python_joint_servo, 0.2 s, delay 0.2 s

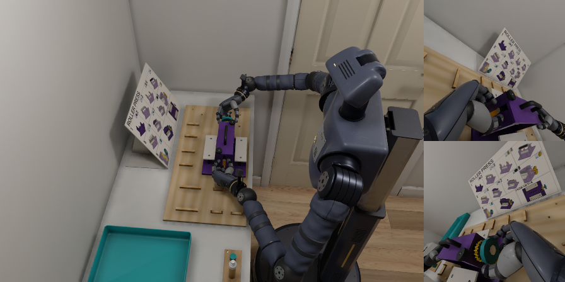R joints 8 57 -17 79 131 -59 -5, 485 -313 912, -17 93 -31, 98 12 -18, 41, tips 15 8 125, 15 85 126, 6 43 75, -10 40 66, -21 39 60. L joints 17 30 -57 109 -4 -19 127, 458 -67 913, 8 -98 -17, -98 -11 17, 14, tips 16 -26 124, 15 -67 125, 6 -44 75, -10 -40 66, -21 -39 59. Torso joints 735. Base. Camera 293 947 2147, 14 -67 -73, -98 -20 0
right.servo_j([0.135, 0.988, -0.298, 1.386, 2.292, -1.027, -0.087])
right.gripper.move(0.041)
right.move_thumb(0.015, 0.008, 0.125)
right.move_index(0.015, 0.085, 0.126)
right.move_middle(0.006, 0.043, 0.075)
right.move_ring(-0.010, 0.040, 0.066)
right.move_little(-0.021, 0.039, 0.060)
left.servo_j([0.290, 0.517, -0.998, 1.896, -0.075, -0.332, 2.219])
left.gripper.move(0.014)
left.move_thumb(0.016, -0.026, 0.124)
left.move_index(0.015, -0.067, 0.125)
left.move_middle(0.006, -0.044, 0.075)
left.move_ring(-0.010, -0.040, 0.066)
left.move_little(-0.021, -0.039, 0.059)
torso.move(0.735)
base.move(0.000, 0.000, 0.000)

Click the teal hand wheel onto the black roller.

right.servo_j([0.126, 0.988, -0.298, 1.408, 2.287, -1.010, -0.077])
right.gripper.move(0.034)
right.move_thumb(0.015, 0.012, 0.125)
right.move_index(0.015, 0.078, 0.126)
left.servo_j([0.290, 0.516, -0.998, 1.897, -0.075, -0.333, 2.219])
